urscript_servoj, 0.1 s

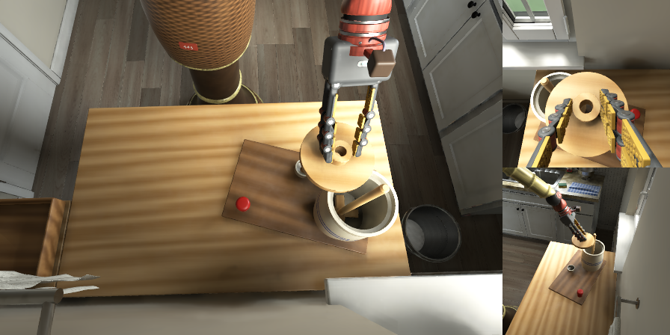R joints -45 25 7 103 -53 22 -103, 599 441 373, 57 13 -81, 23 -97 0, 42. Torso joints 409. Camera 815 314 828, -31 -6 -95, -16 99 -1
servoj([-0.7769, 0.4311, 0.1208, 1.7933, -0.9261, 0.3913, -1.7966])
rq_move(173)
set_torso([0.409])

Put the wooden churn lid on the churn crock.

servoj([-0.7987, 0.5216, 0.0567, 1.6804, -0.7789, 0.4417, -1.9595])
rq_move(191)
